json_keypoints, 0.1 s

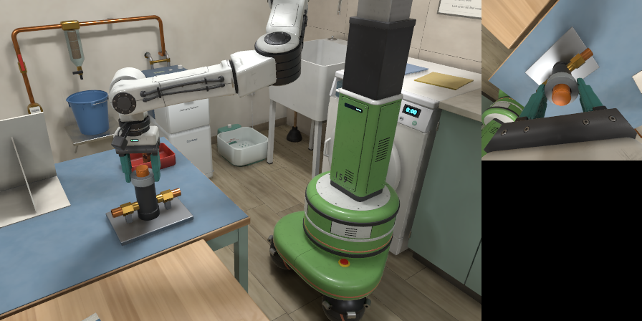R 852 117 933, 0 0 -100, 87 -49 0, 58. Camera 1068 933 1415, -46 -75 -48, -85 53 -1
{"arm": {"points": [851.8, 117.7, 1052.8, 817.8, 136.7, 932.8, 885.9, 98.1, 932.9]}}

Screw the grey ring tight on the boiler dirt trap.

{"arm": {"points": [851.7, 119.0, 1052.6, 826.0, 154.6, 932.5, 877.2, 82.7, 932.7]}}
